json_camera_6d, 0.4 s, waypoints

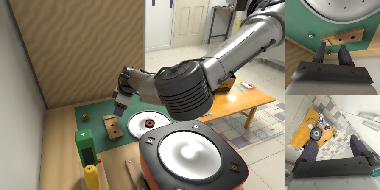R 118 -540 1091, -7 86 50, -97 -17 15, 94. L -98 63 782, -34 75 56, -17 54 -83, 39. Base. Camera 558, -1 -84 -55
{"right": {"position": [0.118, -0.540, 1.091], "rotation": [-0.213, 0.480, -0.851, -0.974, -0.169, 0.148], "gripper": 0.094}, "left": {"position": [-0.098, 0.063, 0.782], "rotation": [0.925, 0.376, 0.055, -0.170, 0.539, -0.825], "gripper": 0.039}, "base": [0.000, 0.000, 0.000]}

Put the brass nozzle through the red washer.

{"right": {"position": [0.118, -0.540, 1.091], "rotation": [-0.213, 0.480, -0.851, -0.974, -0.169, 0.148], "gripper": 0.094}, "left": {"position": [-0.243, 0.046, 0.795], "rotation": [0.920, 0.383, 0.082, -0.154, 0.545, -0.824], "gripper": 0.039}, "base": [0.000, 0.000, 0.000]}
